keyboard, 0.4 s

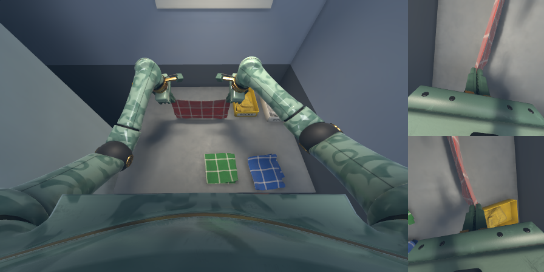R 120 480 481, -16 93 33, 0 -33 94, 2. L -152 481 479, 17 93 33, 1 33 -94, 2. Base. Head 0 60. Camera 1459, 0 87 50, 100 0 0

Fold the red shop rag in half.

R> x1 L> x1
